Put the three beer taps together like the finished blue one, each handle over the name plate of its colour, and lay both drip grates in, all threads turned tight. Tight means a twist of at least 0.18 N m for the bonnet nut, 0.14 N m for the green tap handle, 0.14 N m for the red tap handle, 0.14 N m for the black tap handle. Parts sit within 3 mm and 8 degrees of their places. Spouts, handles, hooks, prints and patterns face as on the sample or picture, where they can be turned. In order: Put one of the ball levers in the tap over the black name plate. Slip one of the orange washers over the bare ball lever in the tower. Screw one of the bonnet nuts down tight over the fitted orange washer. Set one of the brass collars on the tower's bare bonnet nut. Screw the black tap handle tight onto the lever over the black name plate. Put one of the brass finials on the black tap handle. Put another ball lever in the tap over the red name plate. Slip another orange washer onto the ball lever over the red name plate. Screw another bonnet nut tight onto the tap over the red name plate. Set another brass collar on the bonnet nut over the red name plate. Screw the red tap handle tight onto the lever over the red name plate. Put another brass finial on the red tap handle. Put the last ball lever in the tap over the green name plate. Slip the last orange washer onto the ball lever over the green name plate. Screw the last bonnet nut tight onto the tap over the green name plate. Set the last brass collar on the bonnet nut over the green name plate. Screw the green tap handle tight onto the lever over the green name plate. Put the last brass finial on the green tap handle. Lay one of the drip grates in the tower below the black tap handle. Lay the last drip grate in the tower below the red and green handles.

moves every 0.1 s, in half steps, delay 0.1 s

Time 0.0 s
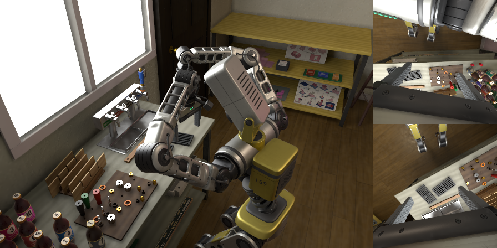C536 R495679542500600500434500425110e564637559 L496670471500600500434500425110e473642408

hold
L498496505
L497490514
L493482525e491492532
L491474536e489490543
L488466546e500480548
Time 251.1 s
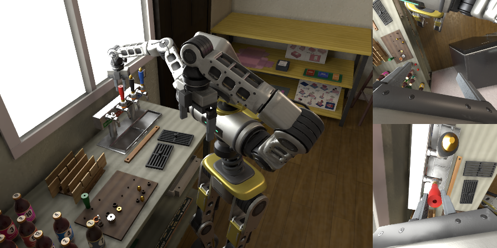C536 R407704610500600499600500493029e474636587 L503622415500600500556500417110e559601384

R500500500500538500500
R500500500500536500500
R500500500500536500500
R500500500500538500500
R500500500500538500500
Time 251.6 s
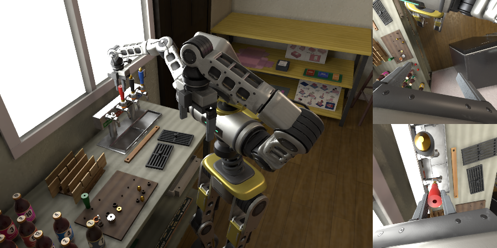C536 R407704610500600499592500460029e474634586 L503622415500600500556500417110e559601384

R500500500500488500500
hold
hold
hold
hold
R500500500500546500500
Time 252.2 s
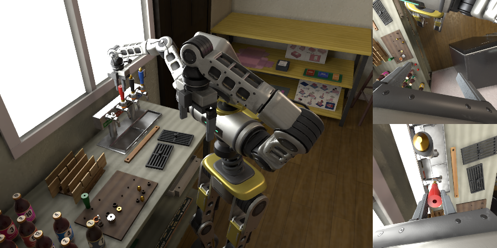C536 R407704610500600499592500461029e474634586 L503622415500600500556500417110e559601384

R500500500500592500500
R500500500499608498500
R500500500499602498500e495492493
R502500499500570500500
R502500499500532500515
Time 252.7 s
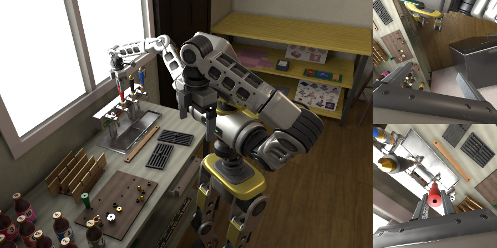C536 R407704610500600499545499411029e472632584 L503622415500600500556500417110e559601384

R502500499500514500500
R500500500
hold
R498498501
R500484500
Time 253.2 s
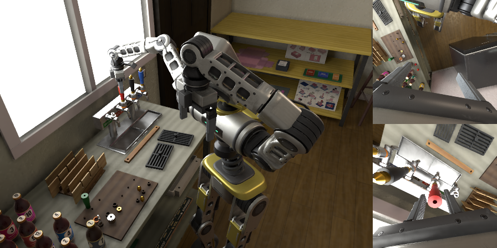C536 R407704610500600500531500405044e472631584 L503622415500600500556500417110e559601384

R500466500
R500446500
R501436497
R504444488500496500500
R507464474500490500500
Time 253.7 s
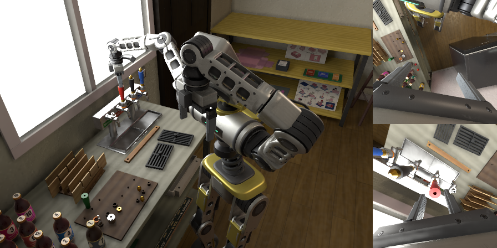C536 R407693610500600500531500405044e473627583 L503622415500600500556500417110e559601384

R512494456500480500500
R516518439500470500500
R518534432499466498500
R520542432499464498490
R519546430498462501500
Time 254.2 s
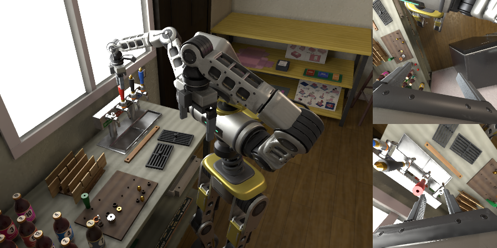C536 R411693597500600500550500413044e479622582 L503622415500600500556500417110e559601384

R519546430498462501500e514504507
R520544432500462500500e507506506
R519546430500462500500e502506504
R517546430500462500500
R517546430500462500500
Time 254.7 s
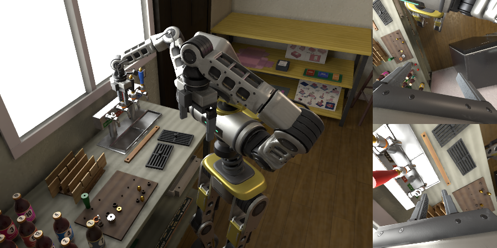C536 R417707576500600500580500440034e482622583 L503622415500600500556500417110e559601384

R520546432500464500500
R520546432500464500500
R519546430500462500500
R519546430498462501500
R517546430498462501500e467532503
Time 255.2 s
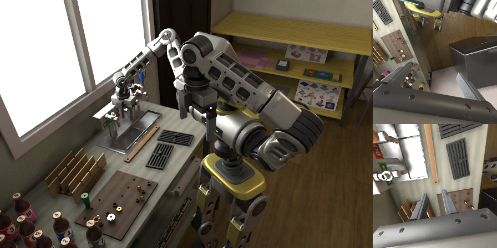C536 R422719557500600500596500472034e476625583 L503622415500600500556500417110e559601384

R517546430500462500500
R520546432500464500500
R520544432500464500500
R519544430500462500500
R517546430500462500500
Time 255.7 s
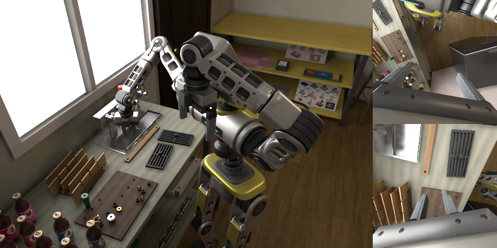C536 R427731540500600500600500504034e467634583 L503622415500600500556500417110e559601384

R518546432500462500500
R520546432500464500500
R519546430500464500500
R517546430500462500500
R518546432500462500500
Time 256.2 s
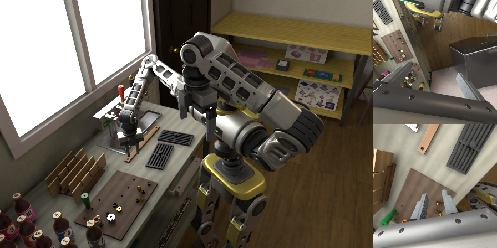C536 R432743520500600500592500538034e455657581 L503622415500600500556500417110e559601384

R520546432498462501500
R518548432498462501500
R517548435501464502500
R516550444501466502500
R512548454500472500500
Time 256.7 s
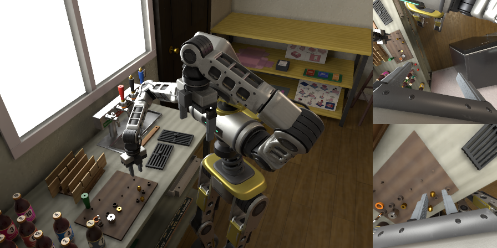C536 R437758500500600500571500571034e450689568 L503622415500600500556500417110e559601384

R508540471500482500500
R505528487500492500500
R503516497
hold
hold
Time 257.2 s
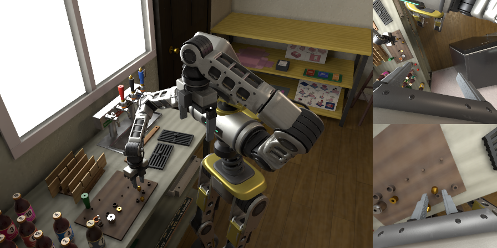C536 R439766495500600500562500579034e451695564 L503622415500600500556500417110e559601384

hold
R498506501
R498514501e497498499
R500524500500498500500
R500528500
R500524500
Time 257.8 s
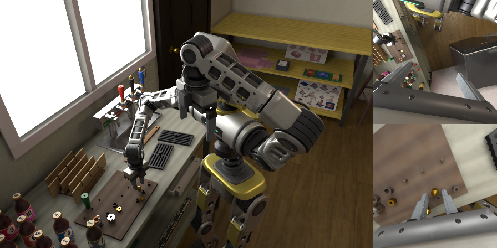C536 R438769495500600500561500579034e450695564 L503622415500600500556500417110e559601384

R500518500
R500512500
R500506500
R500502500
hold
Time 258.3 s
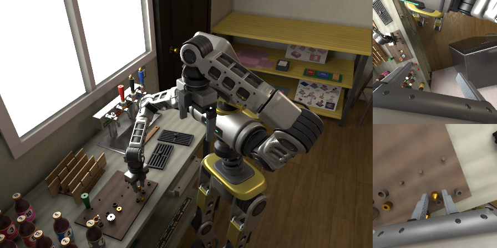C536 R438773495500600500561500579034e451697563 L503622415500600500556500417110e559601384

R500500500500500500466
hold
hold
hold
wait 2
R499484503
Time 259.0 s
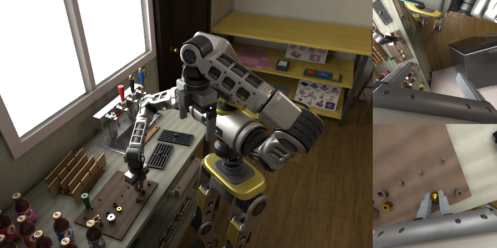C536 R438773495500600500561500579018e451697563 L503622415500600500556500417110e559601384

R497464510
R492446529
R487436548
R482432568
R479432580
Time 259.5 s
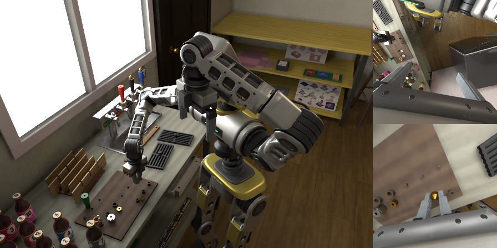C536 R437763501500600500561500579018e451688569 L503622415500600500556500417110e559601384

R476432585
R477434587
R475436588
R476436590
R476436590500500500500e551382509
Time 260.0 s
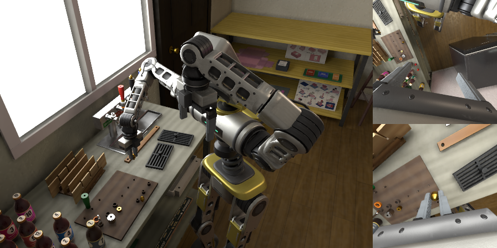C536 R430744524500600500561500579018e456654581 L503622415500600500556500417110e559601384

R476436590e556404505
R476436590
R475436588
R475436588
R478436589
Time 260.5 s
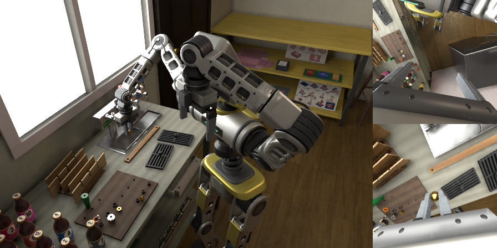C536 R423725551500600500561501579018e474626583 L503622415500600500556500417110e559601383

R478436589
R477436587500498500500
R475436588
R476436590e518504508
R476436590e509508507
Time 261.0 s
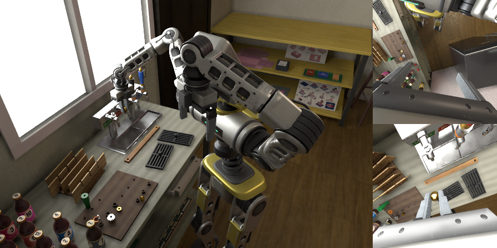C536 R417709572500600499561501579018e482623584 L503622415500600500556500417110e559601383

R477436587e499508503
R476436585e489508500
R476438585e479512502
R479448580
R481462570
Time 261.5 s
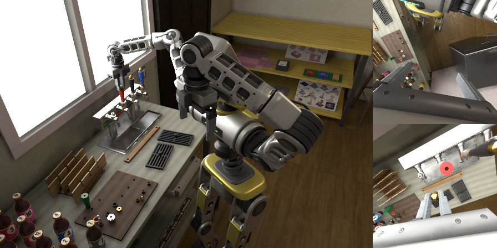C536 R411691596500600499561501580018e481626585 L503622415500600500556500417110e559601384

R484482556502500499500
R488502539
R494518522
R499524507
R500516500
